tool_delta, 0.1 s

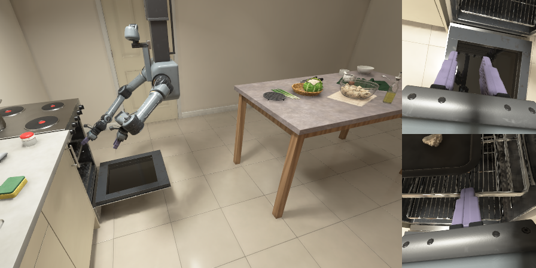R -1004 973 1480, -72 58 -38, -46 0 89, 0. L -652 884 1310, -54 82 -19, -32 1 95, 38. Base. Camera 1542, -1 52 86, 100 1 0

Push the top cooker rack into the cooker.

R504501504500501500501 L502499501500500500500 B500500500
